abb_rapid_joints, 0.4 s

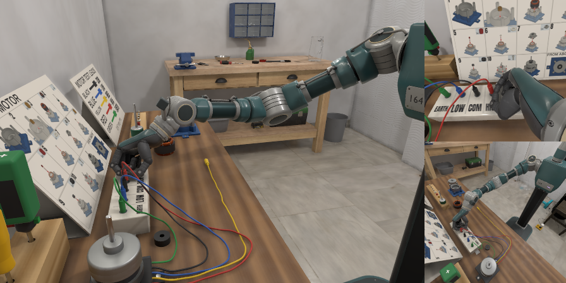R joints 51 30 -35 63 48 -46 49, 775 -197 867, 28 57 -77, 91 -42 2, 0, tips 18 40 104, 20 53 104, 7 44 67, -10 41 59, -22 41 53. Torso joints 646. Base. Camera 773 449 1222, -29 -88 -38, -95 32 -1
MoveAbsJ [51.3,30.0,-34.9,62.5,48.2,-46.5,49.1], vmax, fine, tool0;
g_MoveTo 0.0;
Set_thumb [18.5,40.3,104.0];
Set_index [19.9,52.6,104.5];
Set_middle [6.8,43.6,66.8];
Set_ring [-9.7,41.1,59.2];
Set_little [-21.8,40.8,52.8];
Set_torso [646.1];
Set_base [0.0,0.0,0.0];

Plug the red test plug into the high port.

MoveAbsJ [55.6,29.1,-38.2,62.2,43.0,-53.6,50.9], vmax, fine, tool0;
g_MoveTo 9.7;
Set_thumb [17.4,30.4,106.2];
Set_index [17.2,65.3,108.3];
Set_middle [6.0,43.2,74.4];
Set_ring [-9.7,40.5,63.6];
Set_little [-21.9,40.0,58.0];
